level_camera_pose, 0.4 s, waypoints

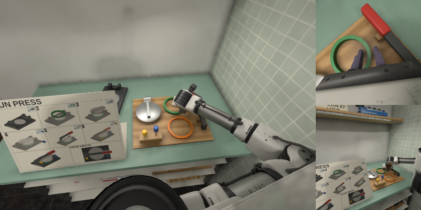R 147 578 498, 20 82 54, 94 0 -35, 30. Base. Camera 605, 0 75 66, 100 0 0
R537644374520582554594500465030 B500500500

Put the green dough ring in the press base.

R537644374520582553594500465000
